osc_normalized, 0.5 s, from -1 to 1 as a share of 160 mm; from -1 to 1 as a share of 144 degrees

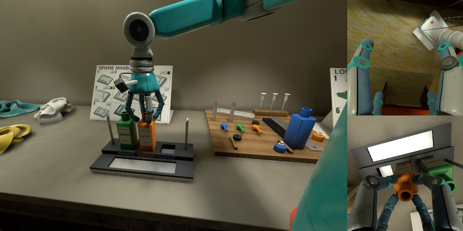R 457 -273 944, 0 1 -100, 93 -36 0, 39, tips 0 -26 123, 26 0 123, 0 26 123, -26 0 123. L 347 300 1225, 0 0 -100, 0 -100 0, 126, tips 0 73 123, 73 0 123, 0 -73 123, -73 0 123. Base. Head -46 23. Camera 141 -66 1105, 64 -66 -39, -72 -70 0

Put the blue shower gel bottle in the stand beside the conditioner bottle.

[0.005, 0.000, 0.038, 0.000, 0.000, 0.000, 0.38, 0.000, 0.000, 0.000, 0.000, 0.000, 0.000, 0.000, 0.000, 0.000, 0.000, 0.000, 0.000, 0.000, 0.000, 0.000, 0.000, 0.000, 0.000, -1.00, 0.000, 0.000, 0.000, 0.000, 0.000, 0.000, 0.000, 0.000, 0.000, 0.000, 0.000, 0.000, 0.000, 0.000, 0.000, 0.000, 0.000]
